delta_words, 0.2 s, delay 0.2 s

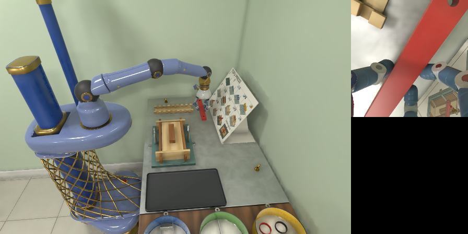R 162 767 1102, 1 100 0, 100 -1 5, 31, tips 0 -30 147, 18 11 144, -15 11 145. Base. Camera 817, -1 60 80, 100 2 0

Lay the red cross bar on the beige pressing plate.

R left 39 up 51 near 57 cw 18 tipleft 1 close 16t500512496i495496498m506495497 B500500500
